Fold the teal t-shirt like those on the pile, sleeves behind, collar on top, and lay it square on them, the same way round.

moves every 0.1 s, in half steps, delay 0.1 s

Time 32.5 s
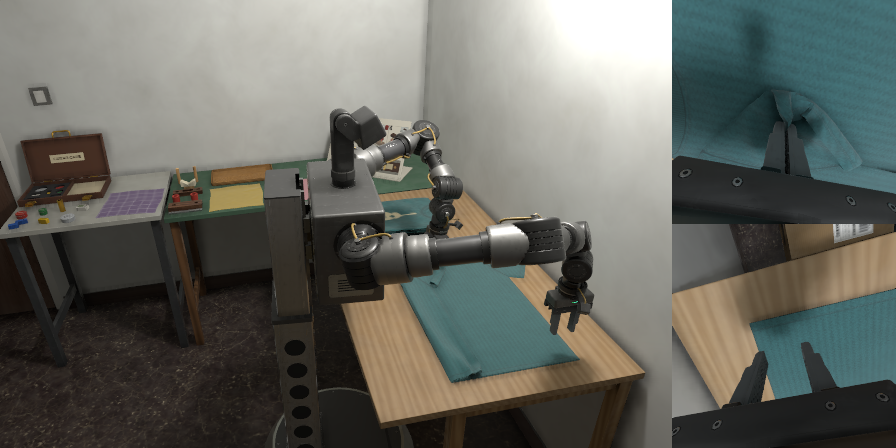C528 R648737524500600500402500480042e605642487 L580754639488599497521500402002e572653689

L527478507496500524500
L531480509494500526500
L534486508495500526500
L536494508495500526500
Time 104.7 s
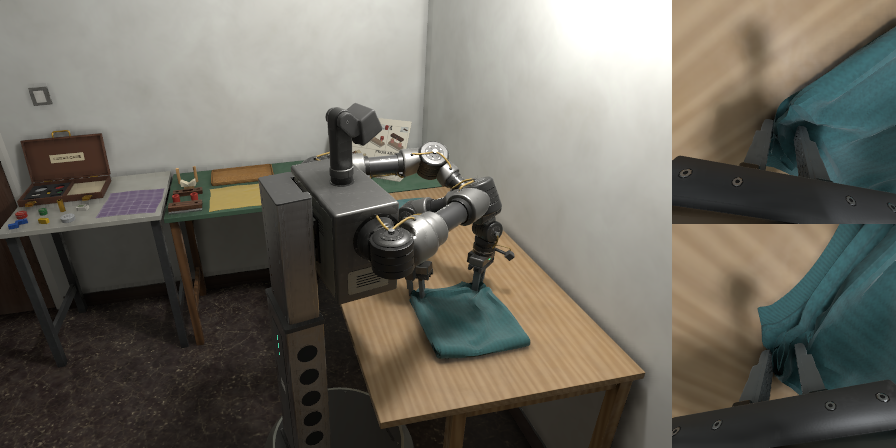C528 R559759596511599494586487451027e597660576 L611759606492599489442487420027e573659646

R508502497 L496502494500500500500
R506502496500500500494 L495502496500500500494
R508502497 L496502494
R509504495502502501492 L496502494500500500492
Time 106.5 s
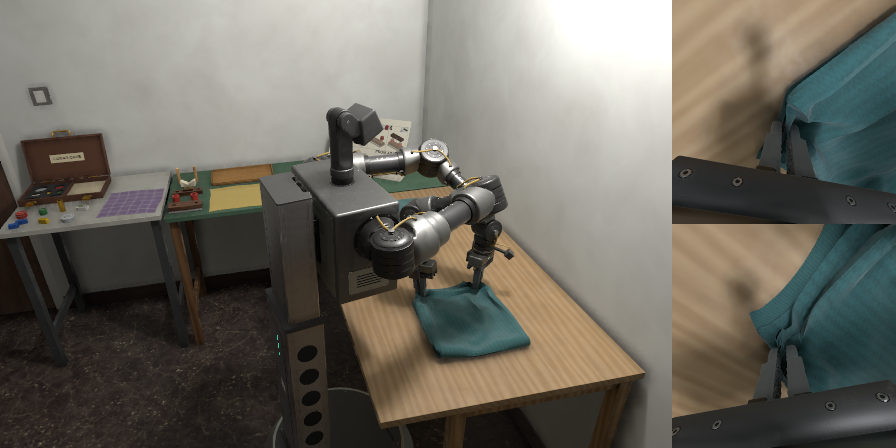C528 R562755593511599494586488450008e600655573 L610755603492599489442487420008e573655646

R502474496 L502472494
R502474496 L502474496
R500478496 L499480497
R499482497 L501484498
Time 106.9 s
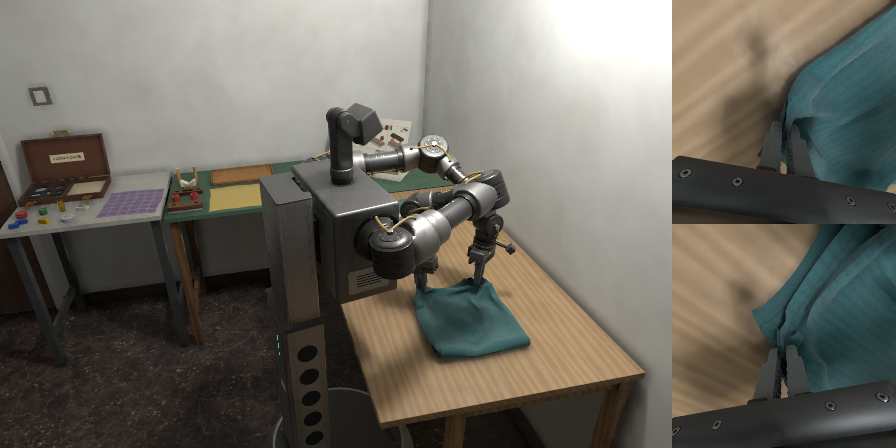C528 R562750593511599494586488450008e601651572 L610750602492599489442487420008e573652646

R501490498 L501490498
hold
hold
hold
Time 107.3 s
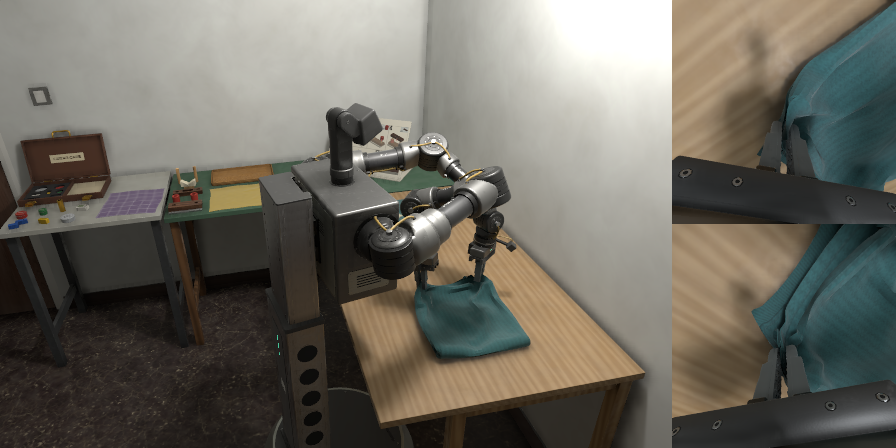C528 R562748592511599494586488450008e601650572 L610748602492599489442487420008e573651645

hold
R499484497499504502500e500480496 L499484497503498499500
R500468494500508504500 L502468496503496499500
R501458492503510503500 L502456494504494502500
R501458492503508503500e504452480 L502456496504492502500
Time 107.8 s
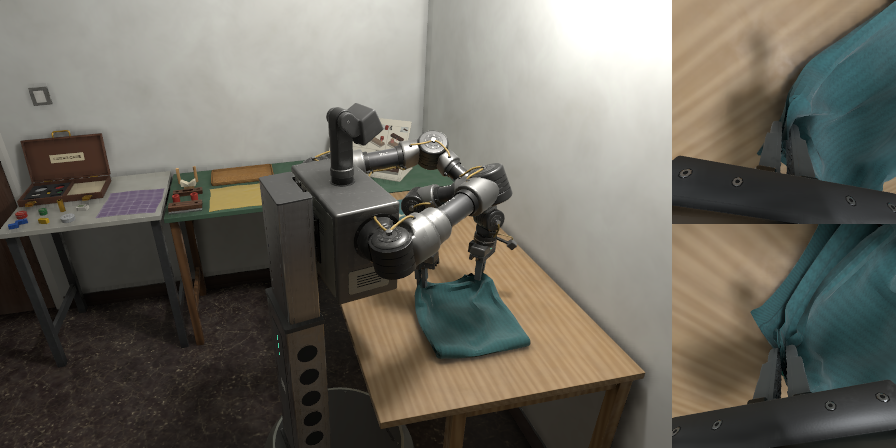C528 R562745592510599494585489448008e601647570 L610745601493599490443488419008e572649645

R502456494504508502500e496440483 L502456496504490502500
R502456496503508503500e499442478 L501458498504490502500
R501456498503508503500 L499456497505490504500
R502456496503510503500 L501456498505488504500
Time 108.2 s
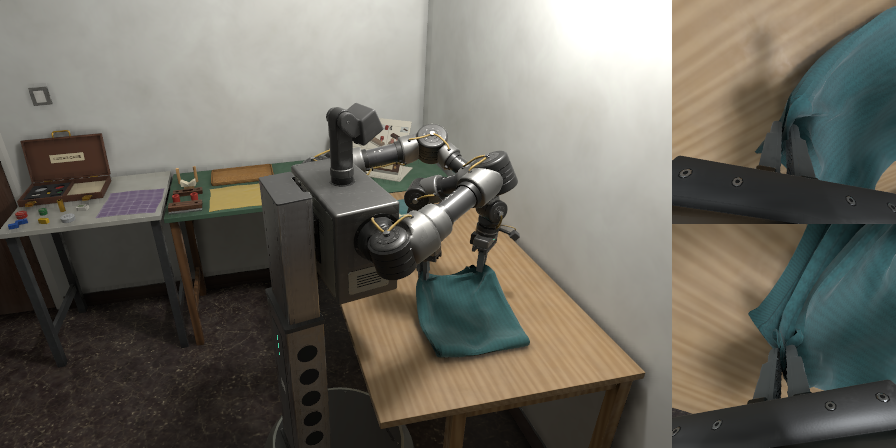C528 R563735591507600496581492443008e602634565 L610736600492599492449489415008e571641643

R502456496504510502500 L501454498504488502500
R499456497504510502500 L500456500504490502500
R498454499501512503500 L497454501503490503500
R499452502503512503500 L500452500503488503500
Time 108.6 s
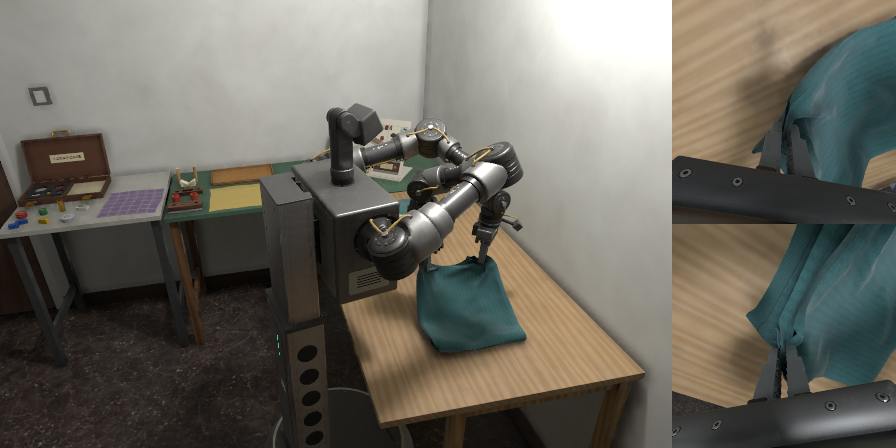C528 R563726590506600498577495437008e602627560 L610726600491599494456491411008e570636641

R501452503503512503500 L500450500504486502500
R500452500503514503500 L500452500506486502500
R499450502501516503500 L499452502506486502500
R499450502501516503500 L499450502504486502500e487460486
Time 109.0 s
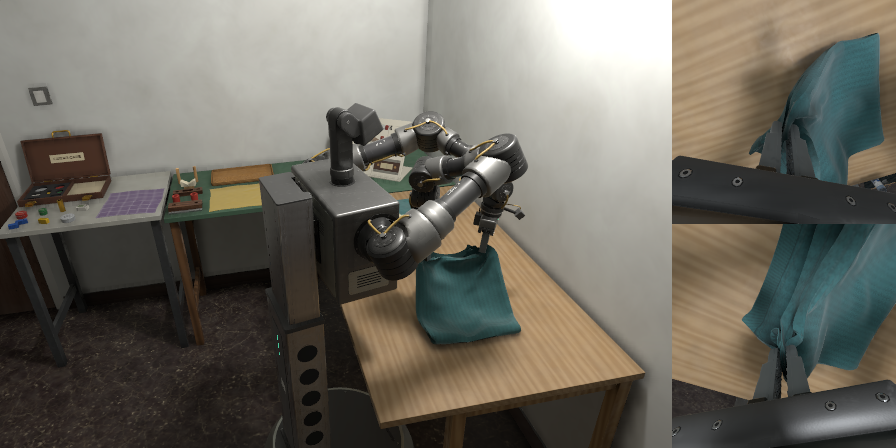C528 R563718590504600500572497431008e603621555 L610718600490599496463492407008e569631640

R498450504501514503500 L498448504504486502500e482454486
R498450504501514503500 L498448506504486502500e484460487
R498452504501514503500 L498450504504484502500e487468490
R498452504501516503500 L501452503501484503500e486466487
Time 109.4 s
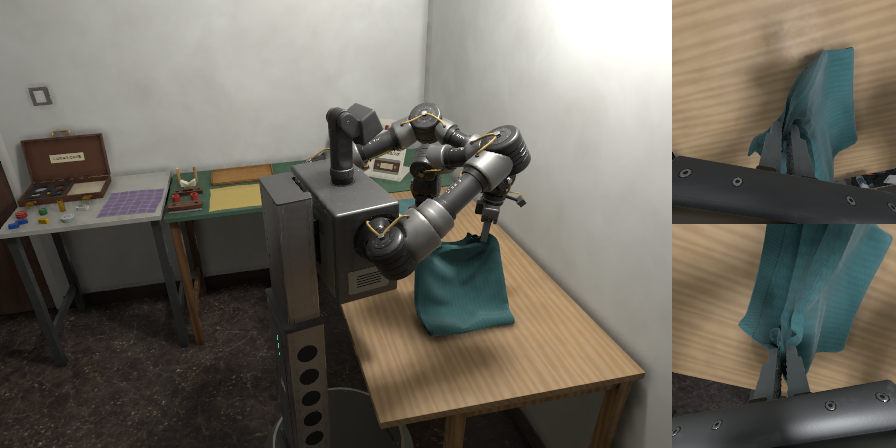C528 R563707591502600500565499424008e601614550 L610707601489599497473494404008e566623637

R498452504500514500500 L500454504501484503500e482464486
R498452504500514500500 L498452506501484503500
R499450502500512500500 L497450507501482503500
R499450502500512500500 L498450510501482503500e483468489
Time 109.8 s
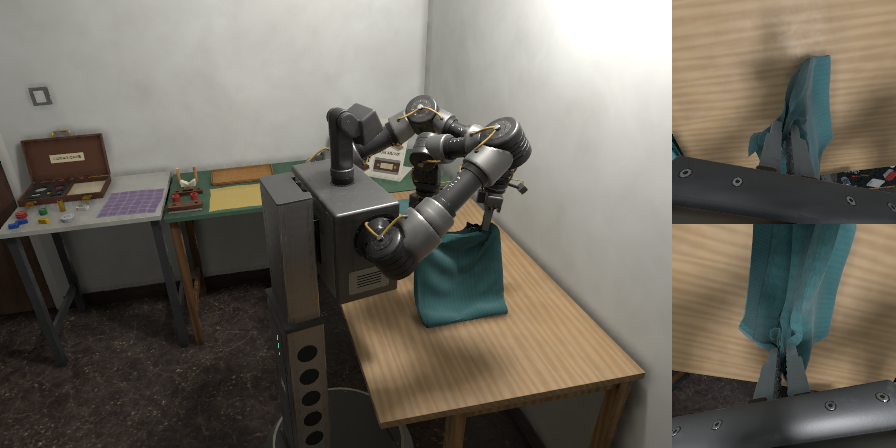C528 R562696592501600501555500417008e599607544 L610696602487599497486495401008e562615634

R499452502500510500500 L497452512503480503500e481466488
R498456504500508500500 L497454512503480503500e481470488
R499472502 L499472508
R499488502499502502500 L498488504500494500500
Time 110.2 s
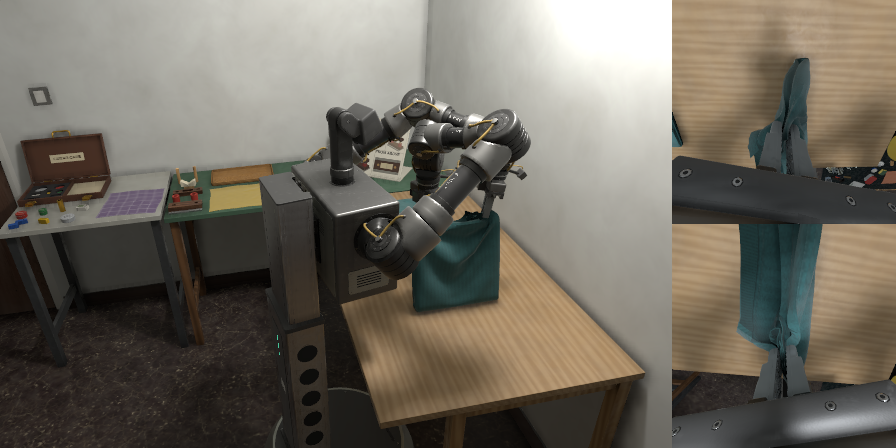C528 R562688592502600501550500414008e596602542 L609688604486599496498496400008e559610632

L499498502500498500500
L502500501
hold
hold
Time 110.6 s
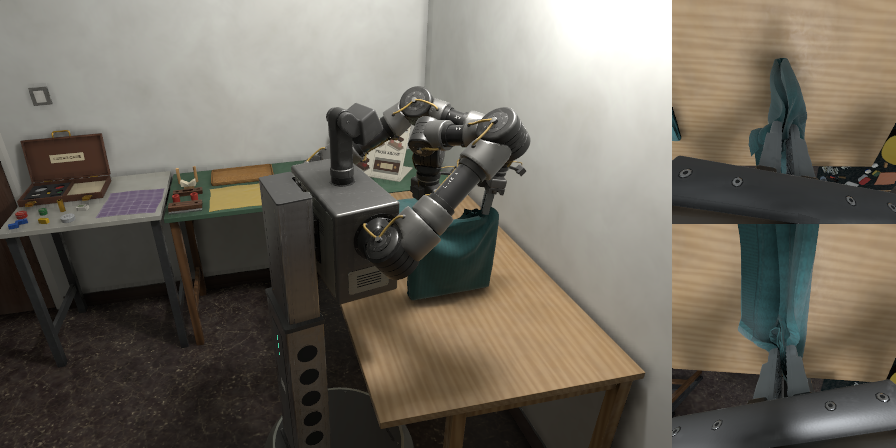C528 R563687592501600501550500413008e596602541 L609686604486599496500496400008e559610632

hold
hold
R500500500
hold
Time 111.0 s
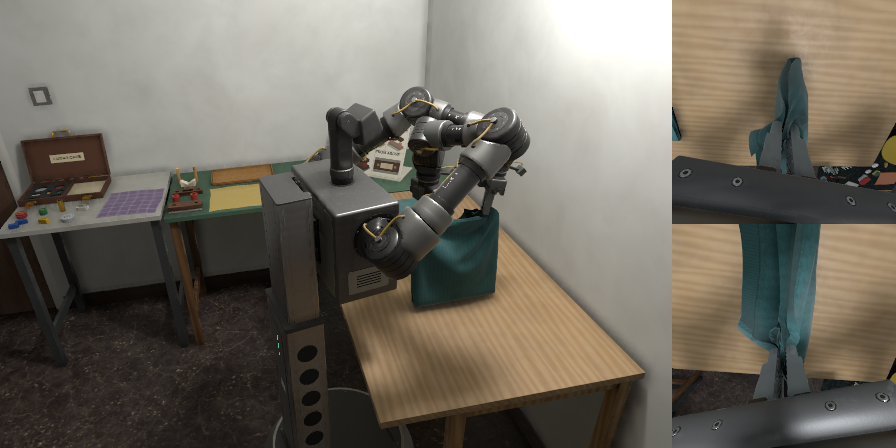C528 R562686592501600501550500413008e596602541 L609686604486599496500496400008e559610632

hold
hold
hold
hold
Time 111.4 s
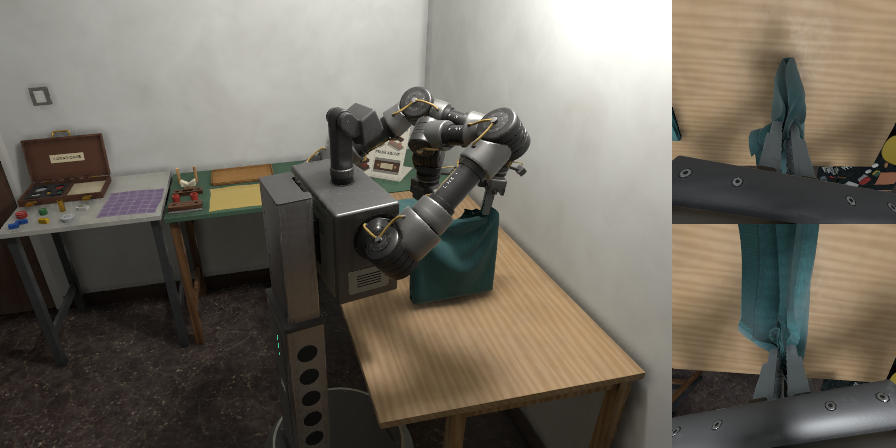C528 R562687592501600501550500413008e596602541 L609686604486599496500496400008e559610632

hold
hold
hold
hold
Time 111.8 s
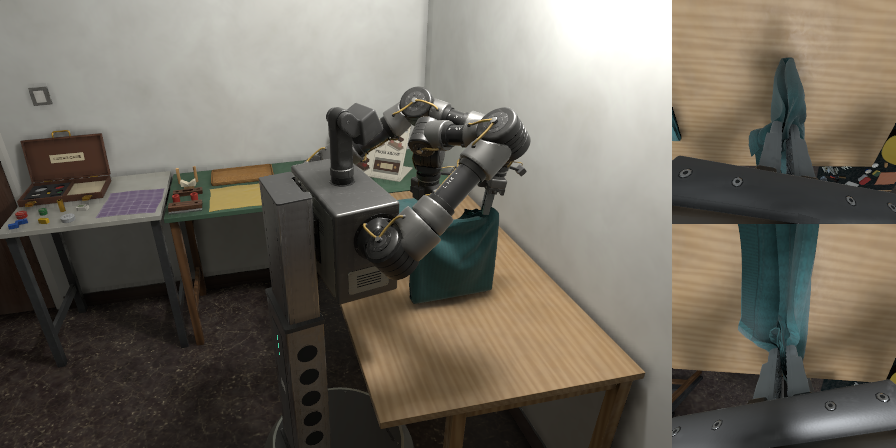C528 R562687592501600501550500413008e596602541 L609686604486599496500496400008e559610632

hold
hold
hold
hold
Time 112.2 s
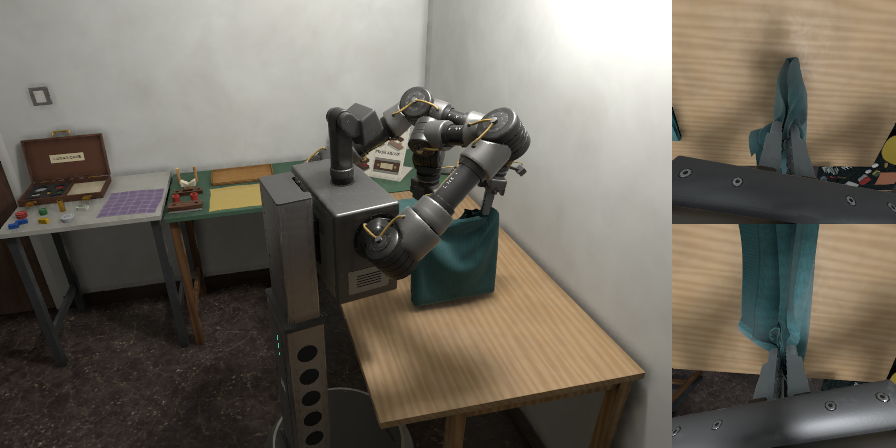C528 R562687592501600501550500413008e596602541 L609686604486599496500496400008e559610632

hold
hold
hold
hold
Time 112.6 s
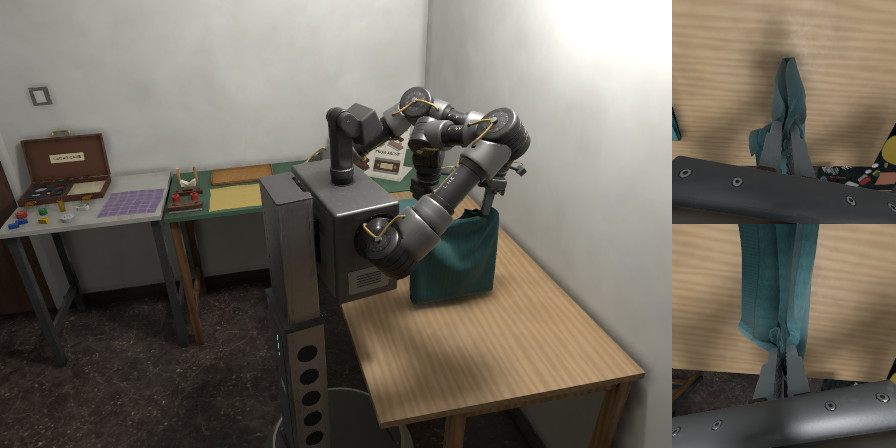C528 R562687592501600501550500413008e596602541 L609686604486599496500496400008e559610632

hold
hold
hold
hold
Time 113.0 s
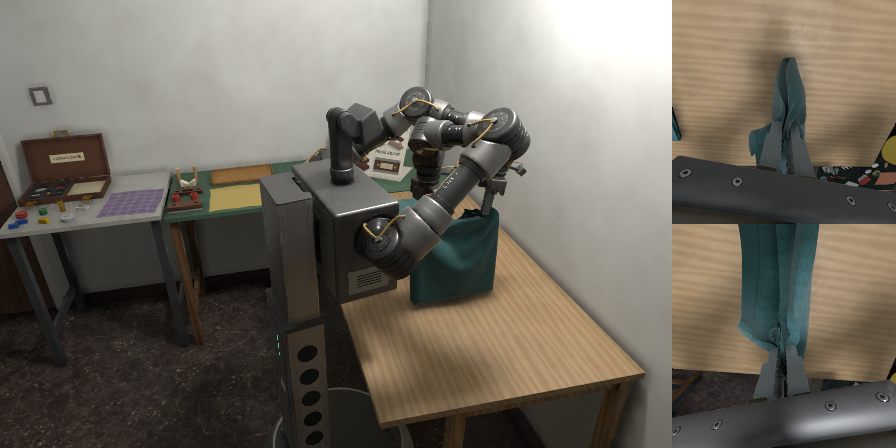C528 R562687592501600501550500413008e596602541 L609686604486599496500496400008e559610632

hold
hold
hold
R500482500500502500500 L498484506500492500500
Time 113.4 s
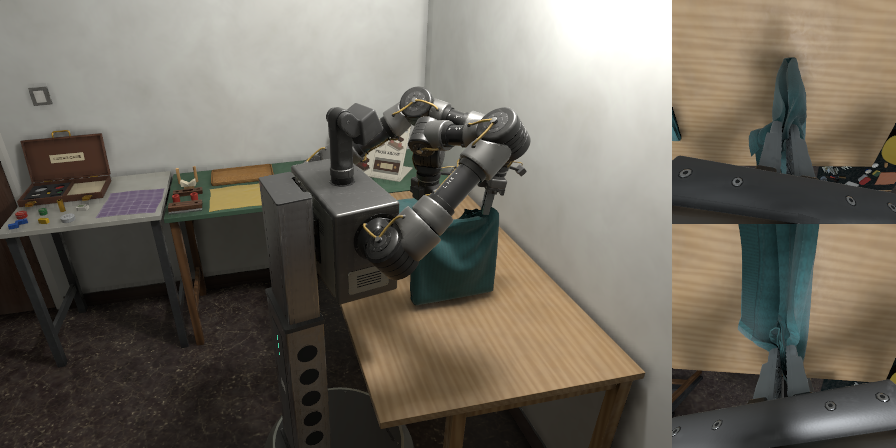C528 R562687592501600501550500413008e596602541 L609686604486599496500496400008e559610632

R500466500500504500500 L497468512501482503500e485478494
R499460502500506500500 L496460516500478504500
R498466499 L494462515502480505500
R501468498501502498500 L493468517502480505500
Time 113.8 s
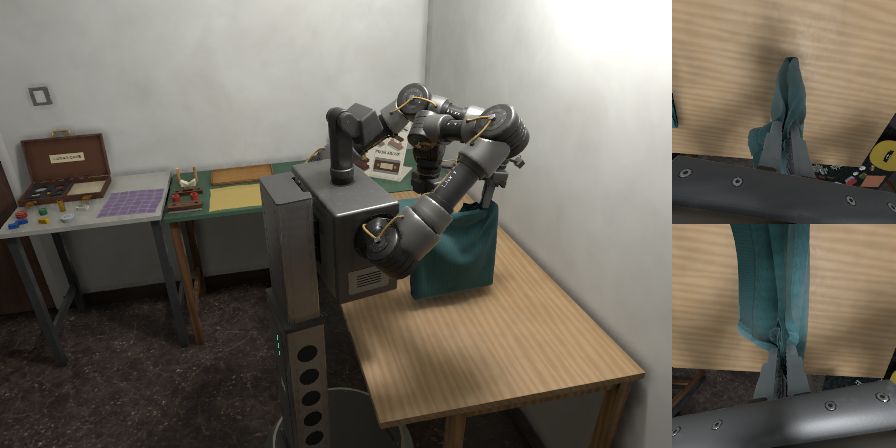C528 R562680592501600501547500412008e594598538 L609680607484599495513497401008e556606630

R501470498501498498500e485478483 L495472517500478504500e486482498
R502472496503496499500e486480481 L494472519500474504500
R500474494503494499500e490482478 L490472519502472505500
R502472490503490497500 L489472521502470505500
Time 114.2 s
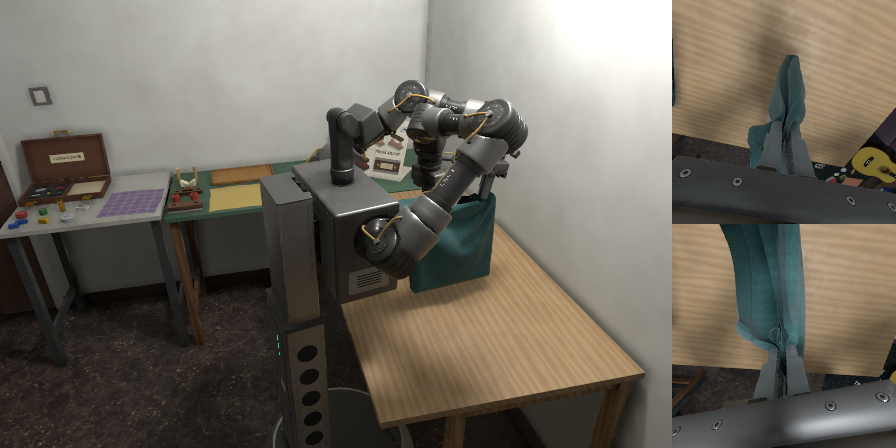C528 R563675592502600502549501413008e592595536 L608675610482598493528498404008e554603630

R503474488503488497500 L488476523501468507500e488486512
R505478489503486497500 L485476524501468507500e486484518
R505480489504484495500 L483478525501468509500e484484522
R504482491506482496500 L483482525499468508500e486486527
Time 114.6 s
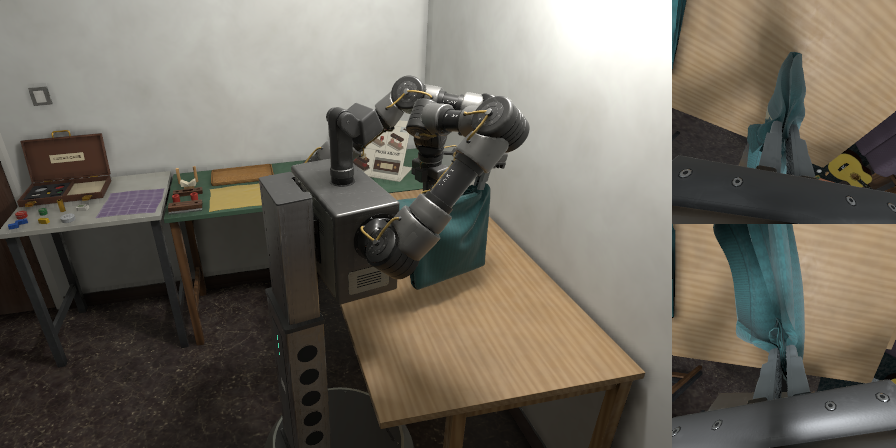C528 R564669589504600505558502418008e590591530 L604669616479597489551501414008e551600634

R507482490506482496500 L480484526499468508500
R508486492506480496500 L478488526500470506500
R508490492506478496500 L479490524500474506500e484490539
R504494495508478497500 L479492524497476507500e484490539
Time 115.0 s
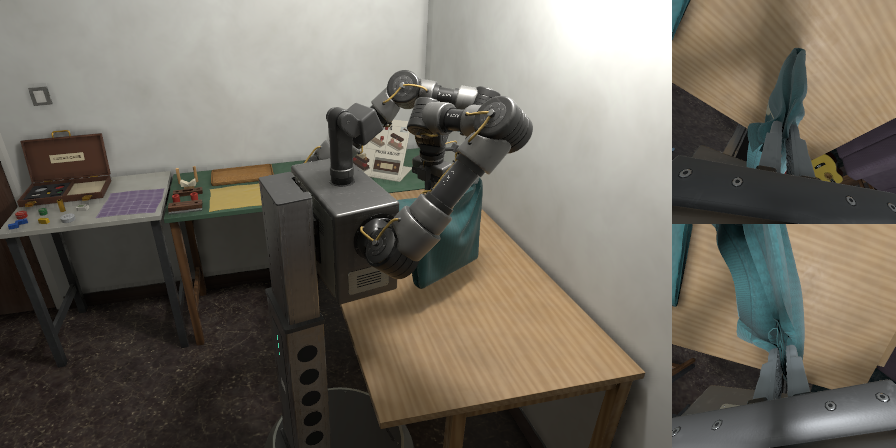C528 R565666588506599511569504427008e591590524 L600667621477596483567503426008e549598642

R503496497508478497500 L477494525497476507500e484492543
R505496498508476497500 L475496524497476507500e483494551
R504498500510476498500 L474498526497476507500
R504498502512476498500 L471496527496478509500
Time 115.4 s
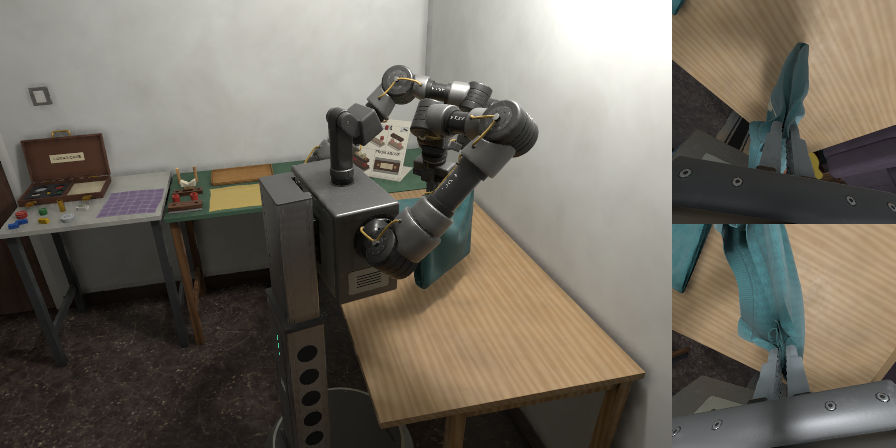C528 R566666587506598517579506438008e592591521 L596666625476594477578505437008e546597649

R504498502512476498500 L469496526496478509500
R504496502512474498500 L468498525496476509500e474498556
R500496504513474499500 L466498525496476509500
R500498506513476501500 L463498526496476509500
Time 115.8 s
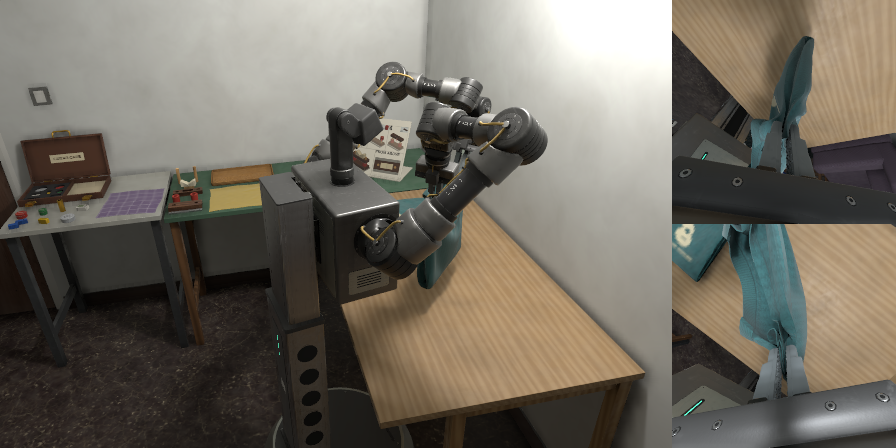C528 R567665588503597526588509454008e595593515 L590666630474592471587508451007e542597661

R500498506513476501500 L461498525494476508500
R501498509513476501500 L461498525494476508500e463508567
R500498511513476501500 L461498525494478508500e458508563
R498498510513478501500 L460498522494478508500
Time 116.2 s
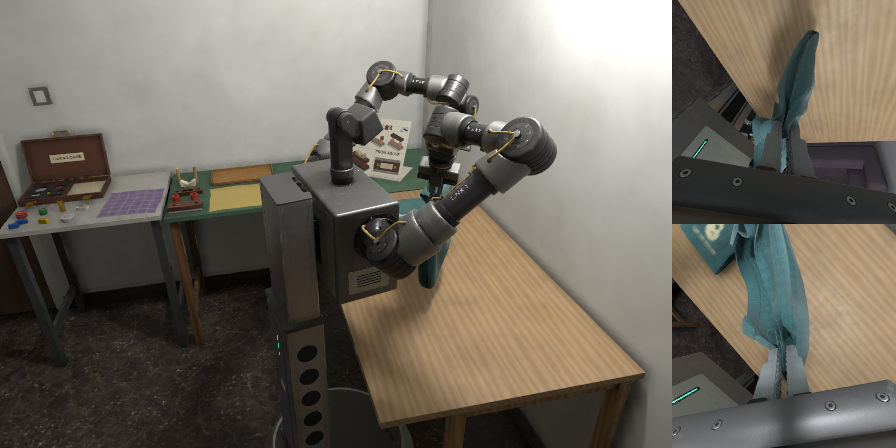C528 R567665590497593536595514473008e601599510 L581665636475589462594513467007e533599677

R496500509512478503500 L461498520495478507500
R495500511512478503500 L461498520495480507500
R495500513510478502500 L461500520495480507500
R492500514510480502500 L457500519494480504500
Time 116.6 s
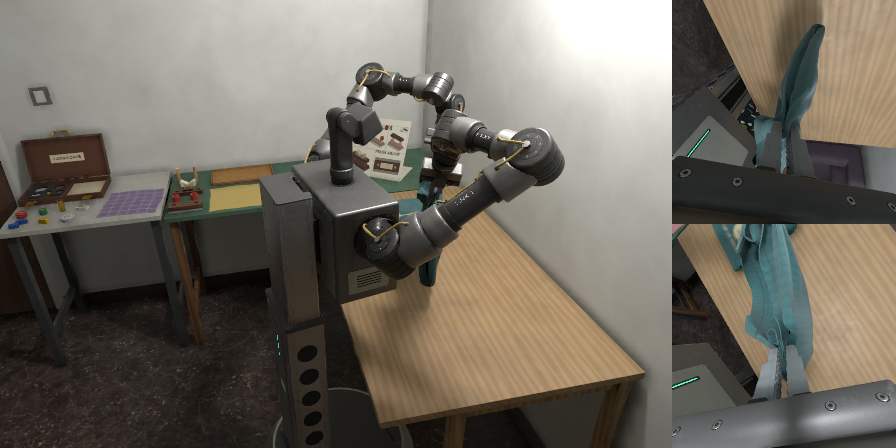C528 R566665591490591541598516487008e604603508 L574665640477587456597516479007e527603687

R489498517509480504500 L455500518494480504500
R487498516509480504500 L453498519496482505500
R485500515509480504500 L451498518496482505500
R483500515509480504500 L450498516496480505500
